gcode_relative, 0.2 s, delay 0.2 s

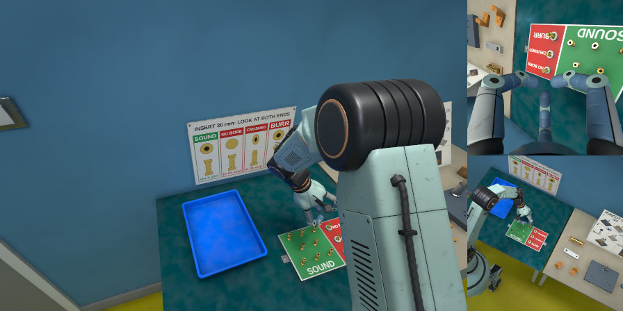R 395 -226 132, -24 -54 -81, 32 74 -59, 19, tips 0 -17 132, 16 8 132, -16 9 133. Base. Camera 55 184 732, 74 -24 -63, -31 -95 0

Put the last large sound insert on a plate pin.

G91 G1 X-3.6 Y1.8 Z13.1 A2.1 B-1.0 C0.3 S19.4
